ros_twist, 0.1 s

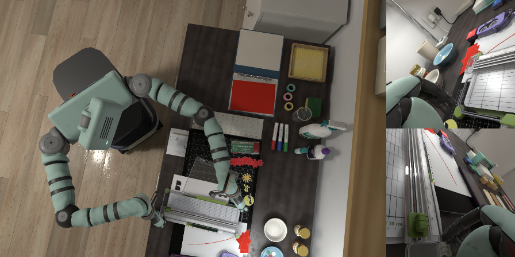R 704 -54 14, 4 0 -100, 100 -6 4, 13, tips 9 25 104, 20 50 106, 3 51 106. L 847 273 51, 14 1 -99, -99 -7 -14, 48, tips 12 -9 105, 18 -70 105, 3 -70 105. Camera 594 212 1238, -12 8 -99, 58 82 0

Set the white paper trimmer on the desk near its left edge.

right_twist: {linear: {x: 0.006, y: 0.008, z: 0.020}, angular: {x: 0.00, y: 0.00, z: 0.00}}
right_gripper: {position: 0.000}
right_thumb: {thumb_x: 0.000, thumb_y: 0.000, thumb_z: 0.000}
right_index: {index_x: 0.000, index_y: 0.000, index_z: 0.000}
right_middle: {middle_x: 0.000, middle_y: 0.000, middle_z: 0.000}
left_twist: {linear: {x: 0.000, y: 0.001, z: 0.000}, angular: {x: 0.00, y: 0.00, z: 0.00}}
left_gripper: {position: 0.048}
left_thumb: {thumb_x: 0.000, thumb_y: 0.000, thumb_z: 0.000}
left_index: {index_x: 0.000, index_y: 0.000, index_z: 0.000}
left_middle: {middle_x: 0.000, middle_y: 0.000, middle_z: 0.000}
